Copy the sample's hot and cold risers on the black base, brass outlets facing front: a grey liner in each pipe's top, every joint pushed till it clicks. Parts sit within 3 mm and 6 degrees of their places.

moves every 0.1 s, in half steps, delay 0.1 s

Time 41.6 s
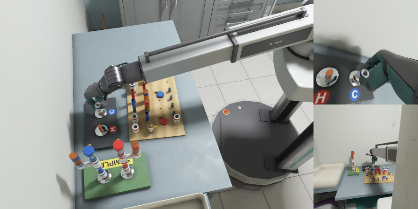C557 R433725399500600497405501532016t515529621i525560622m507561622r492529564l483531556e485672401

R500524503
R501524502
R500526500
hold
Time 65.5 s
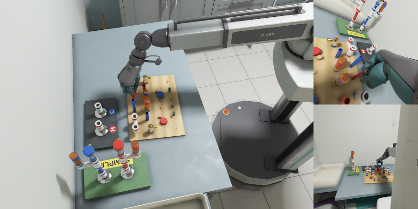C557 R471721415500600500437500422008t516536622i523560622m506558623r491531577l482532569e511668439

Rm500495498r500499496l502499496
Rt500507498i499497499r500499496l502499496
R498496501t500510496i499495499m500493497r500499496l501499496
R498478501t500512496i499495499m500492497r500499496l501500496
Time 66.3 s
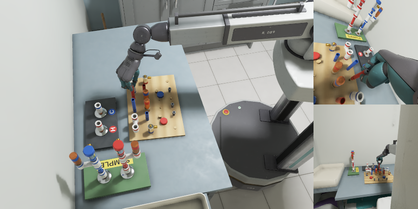C557 R471707414500600501437500422007t516536622i523558622m507557623r492528569l484530559e510657438

R458430457500512500500t500514495m499492496r500500496l500501499
R444446442500516500500t500515494i499494499m499491496l500501499
R439456436497518500500t500512495i500496499m499492496r500500497l500501499
R438458434498518501500t500513495r500500497
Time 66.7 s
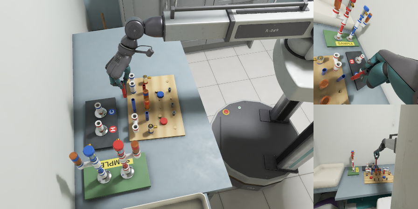C557 R460695402500600500429500430007t515536622i523558622m506557623r492528566l483531557e502646426

R441460435498518501500t500515494i499495499m499491496
R440460433498518501500t501517493i499494498m499490495
R439460436500518500500t501518493i499493498
R439462436500518500500t501517493
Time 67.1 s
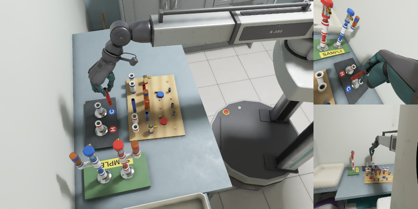C557 R447686388501600500420500440005t515537621i524559622m505556623r492528564l483531557e491639412

R442470436500518503500i498492498
R457510452500514503500
R475550474
R490560490498502501500
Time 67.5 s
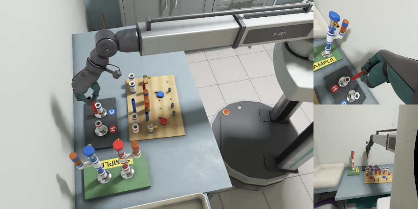C557 R438688377500600500415500448005t515537621i524558622m505556623r492528564l483531557e484640401

R497546500
R501526502t500513495i499494498m500491496
Rt499510496i499495498m500493496
hold
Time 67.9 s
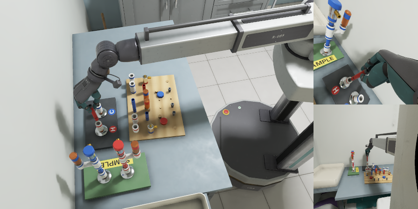C557 R437694377500600499414499448006t515537621i524558622m505556623r492528564l483531557e484646400

hold
R501512504500500503500i499496499m501493497
R502526503
R502532503500500503500
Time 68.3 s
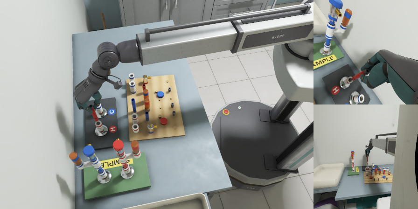C557 R438697377498600499415498448006t514536621i524558622m507557623r492528564l483531557e485648400

R501530502500500503500t502512496
R500524503
R500516503
Rt502514495i499495499m499492496
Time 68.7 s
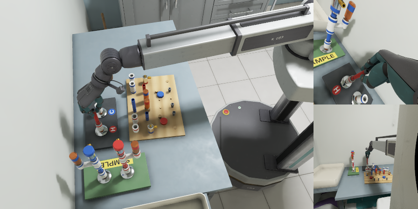C557 R438702377497600499415497448007t514536622i524558622m507557623r492528564l483531557e485653401

hold
Rm499491496
R501500502t502515494
Ri498494498
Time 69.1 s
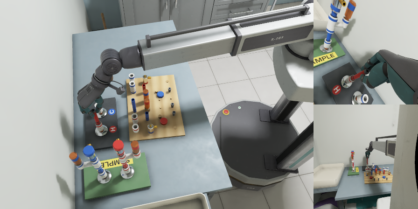C557 R438703377497600499415497448006t514536622i524558622m507557623r492528564l483531557e486654401

hold
R500504503t503519491i498491497m499489494
R500514503t503521491m499488494
R500520503i498490497
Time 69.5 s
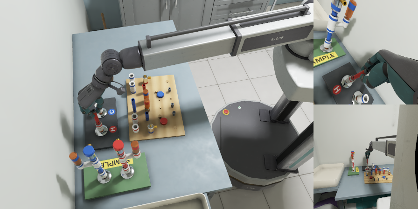C557 R438704377497600499415497448006t515537621i523558622m507556622r492528564l483531557e486655401

R498522501t503522490i498489497m498488494
R498520501
R501516502
R501516502
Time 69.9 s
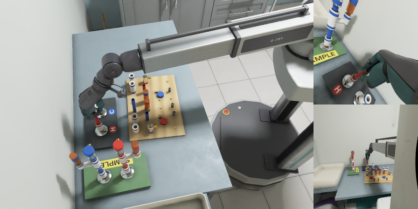C557 R438707377497600499415497448005t515537621i523558622m506556622r492528564l483531557e486658401

R500516503
R500516503
R500516503
hold
R500518503
hold
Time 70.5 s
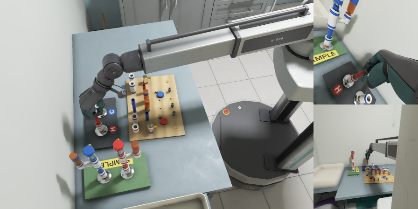C557 R438708377497600499415497448004t515537621i523558622m506555622r492528564l483531557e486658400

Rt503523489i498490497
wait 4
R500508503t502512496i499495499m500494498
R500500503t500500501i500499500m500501500r500500501
R500500503t500499500i500501500r500500501
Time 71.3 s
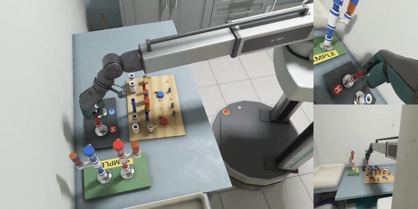C557 R438707377497600499415497448006t515536622i524559622m506556622r492528565l483531557e486658401

R500500503r500500499
Rt500500499i500501500m500500499r500500499
R501496502t500499499m500501499
R501482502t500495500i499505501m500505500r500500501
R501460502t500493500i499507500m500509500r500500504l499501504
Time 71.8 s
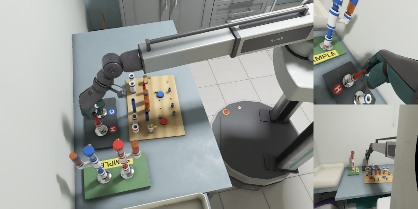C557 R438707377497600499415497448010t515535621i524561623m506559622r492528565l483531557e486656401

R512438506500498500500t500495501i500506500m500509501r499502509l499500506
R528430513500496500500i501502500m500505501l500500510
R555460525500490500500m500500501r499502507l500501507
R577498533499484498500r500501503l500501504
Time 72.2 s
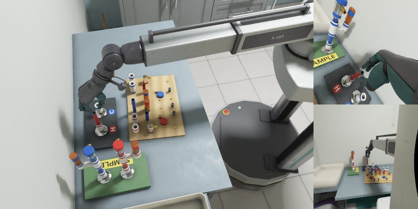C557 R442695378497600499416497446024t514529622i524567623m506568623r491530574l482531565e491647404

R588524538500482497500r500501503l500501502
R589532539500482497500l500501502
R589536539500482497500l500500503
R591538538500482497500l500500503
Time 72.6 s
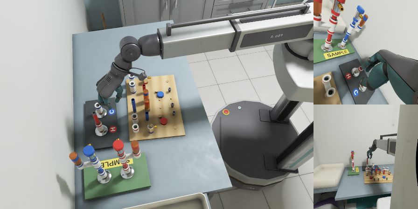C557 R460699386497600499423498436023t514529622i524567623m506566623r491531578l482533568e507651413

R591538538500482497500l500500501
R589536539500482497500l500500501
R589536539500482497500
R589538539500482497500
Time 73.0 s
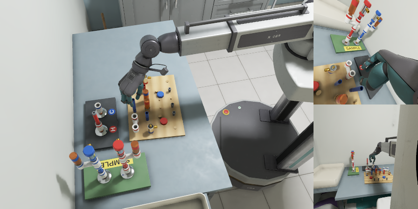C557 R480707393498600500432499426023t514529622i524567623m506566623r491531578l482532570e524658421

R588536538500484497500
R588536538500484497500
R589536539500482497500
R588538538500482497500
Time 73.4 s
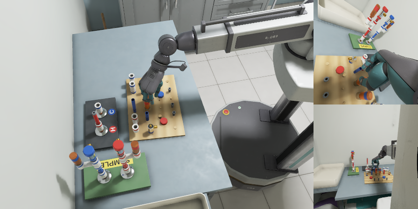C557 R499715401499600500442499419023t514529622i524567623m506566623r491531578l482532570e539664429

R578546535500484497500
R566554529500486497500
R539552517
R515544509
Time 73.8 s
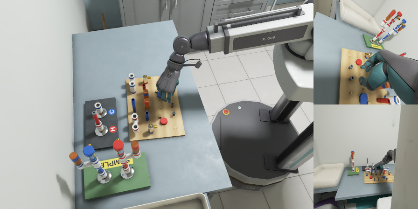C557 R515725407500600500451500413023t514529622i524567623m506566623r491531578l482532570e550671435

R500528503
hold
hold
hold
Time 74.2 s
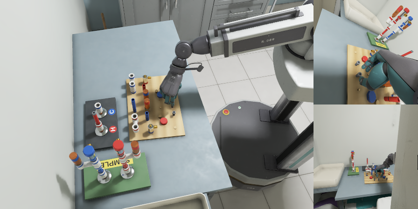C557 R515730408500600500451500413023t514529622i524567623m506566623r491531578l482532570e550674435

R500514500
R500528500
R500530500
R498522501
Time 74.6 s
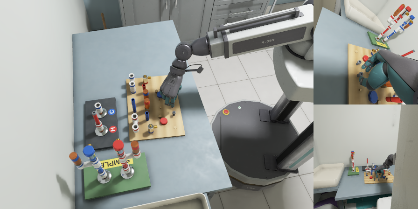C557 R515733407500600500451500413023t514529622i524567623m506566623r491531578l482532570e550678435

R498512501
hold
hold
hold
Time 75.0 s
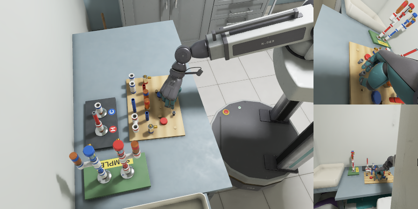C557 R515736407500600500451500413023t514529622i524567623m506566623r491531578l482532570e550679435

Rt501503500i500495500m500496500
Rt501505500i500494499m500494500
Ri500494499m500494500
R500502503t500504500i500496499m500494499
Rt500504500i500499500m500494500
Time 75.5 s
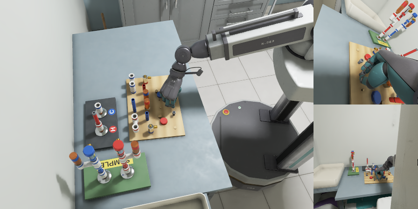C557 R515736407500600500451500413011t515534622i524560622m506559623r491531578l482532570e550679435

Rm500495500
R498500501t500499500m500501500
Ri500498499
Ri500496499
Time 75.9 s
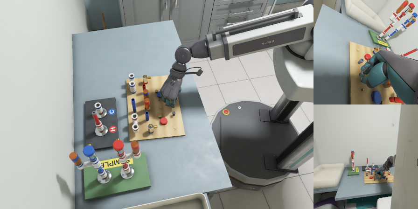C557 R515736407500600500451500413010t515534622i524559622m506558623r491531578l482532570e550679435

Ri500499500
Ri500501501
hold
Ri499497499
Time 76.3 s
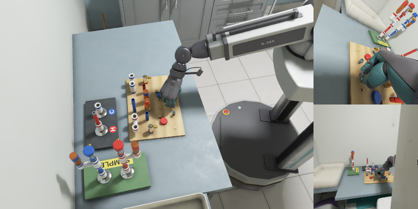C557 R515736407500600500451500413011t515533622i524559622m506559623r491531578l482532570e550679435

Ri499495499
Ri500496499
Rt500503499i500505501m500499499
Rt501508498i500504501m500497499r500499497l501500499
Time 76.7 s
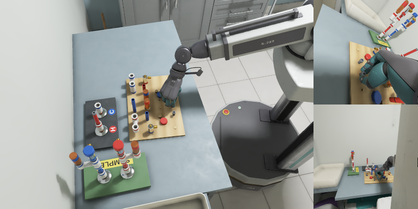C557 R515736407500600500451500413010t515533622i524557622m506558623r491531578l482532570e550679435

Rt500507498r500499496l501499496
Ri499499500m500496499r500499496
Rm500495498r500499496l501499496
Rt500505499i499497499r500499496l501500496
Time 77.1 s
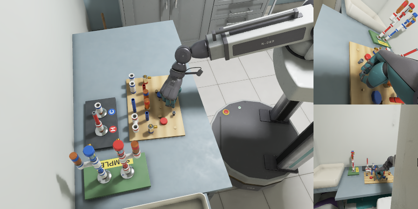C557 R515736407500600500451500413007t516536621i523560622m506558623r492530574l482531566e550679435

Rt500506498m500495498r500499496
Rt500507498r500499496l501500496
R498496501i500498500r500499496l501500496
R498478501t500505498i500499500r500499496
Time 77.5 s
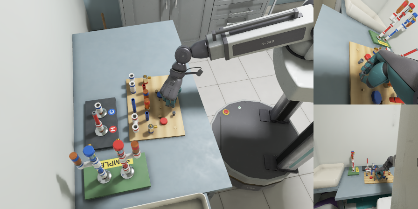C557 R515736407500600500451500413007t516537621i523559622m506557623r492529570l483531561e550679435

R494456502t499504499r500500497l501500499
R474436500l500500501
R451424496500502500500
R431424493500504500500t500506498
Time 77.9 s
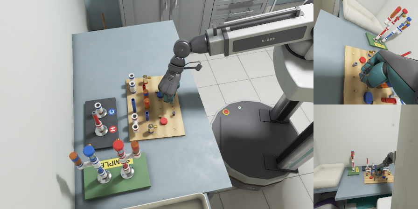C557 R510723407500600500451500413007t515536622i523559622m506557623r492529568l483531559e545669434

R421430493500504500500r500501498
R415436493500504500500
R414438491500504500500
R411446491498506501500
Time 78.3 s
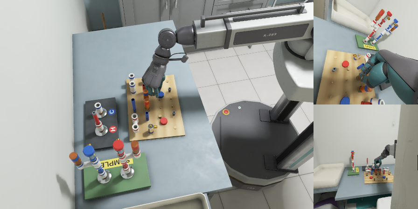C557 R493709405501600501448501415007t516536622i523559622m506557623r492530567l483531560e529658432

R406456490498506501500
R409478491498504501500
R417498492498504501500
R448520495
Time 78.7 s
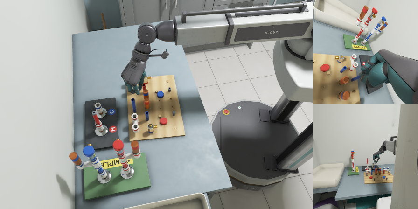C557 R475703402501600500445500416007t516536622i523559622m506557623r492530567l483531560e511653429

R482534499
R500526503
hold
hold
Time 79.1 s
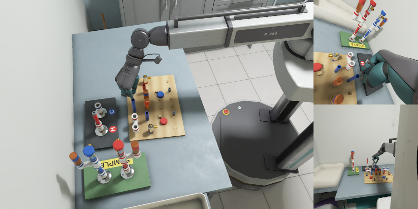C557 R472708402500600500445500417007t516536622i523559622m506557623r492530567l483531560e509658429

hold
R501512502503500500500
R502524503504500499500
R501524502
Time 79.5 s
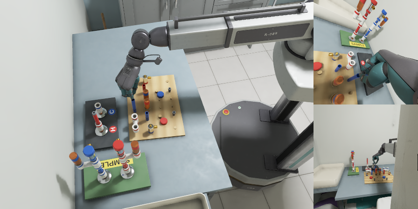C557 R472711402500600502445501417007t516536622i523559622m506557623r492530567l483531560e509659429

R500518503
R500510503
hold
hold
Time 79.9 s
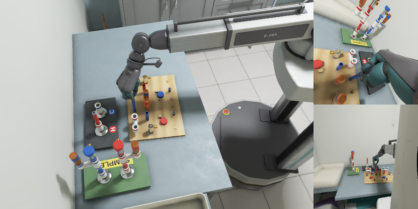C557 R472713402500600502445502417007t516536622i523559622m506557623r492530567l483531560e509661429

R498508501
R498516501
R500518503t499505498
R500514503
R501508502
